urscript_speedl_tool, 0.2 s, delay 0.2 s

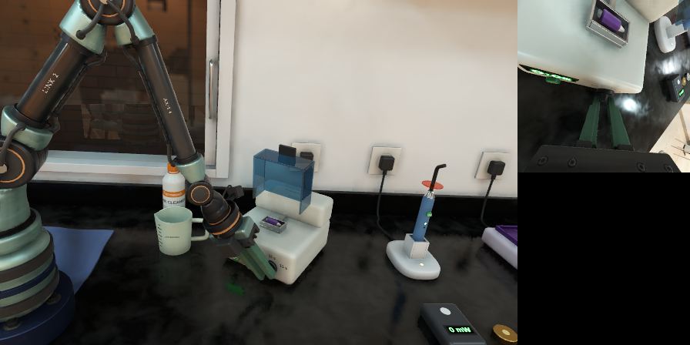R 44 445 581, 55 82 15, 80 -46 -39, 13. Camera 1366, 3 37 93, 100 -7 0

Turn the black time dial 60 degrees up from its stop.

speedl(in_tool([0.005, 0.001, 0.002, 0.49, -0.41, 0.20]), a=5)
rq_move(214)
